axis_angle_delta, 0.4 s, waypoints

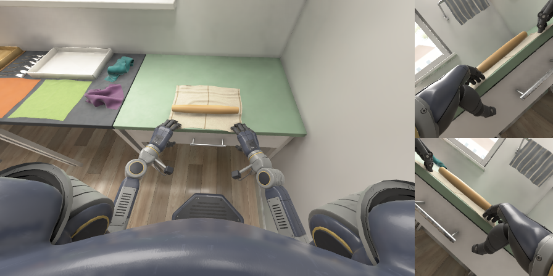R 420 -110 783, 60 22 -77, 72 26 64, 76, tips 15 2 125, 21 93 126, 4 93 126, -12 93 122, -27 92 108. L 425 167 783, 61 -22 -76, -71 26 -65, 76, tips 15 -1 125, 21 -92 125, 3 -92 125, -13 -93 122, -28 -94 108. Base. Head 3 60. Camera 97 3 1335, 50 3 -87, 5 -100 0

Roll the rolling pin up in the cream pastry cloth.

right position: -0.5 0.0 -0.2; rotation: -0.23 0.97 0.09 0.5; gripper: 7.2; thumb: 0.0 0.0 0.0; index: 0.0 -0.5 0.1; middle: 0.0 -0.3 -0.1; ring: 0.0 0.0 0.0; little: 0.0 0.2 -0.1
left position: -0.7 0.1 -0.3; rotation: 0.26 0.96 -0.12 0.6; gripper: 6.1; thumb: 0.0 0.0 0.0; index: 0.0 0.6 0.1; middle: 0.1 0.5 0.0; ring: 0.0 0.0 0.0; little: 0.1 -0.1 0.0
base: 0.0 0.0 0.0
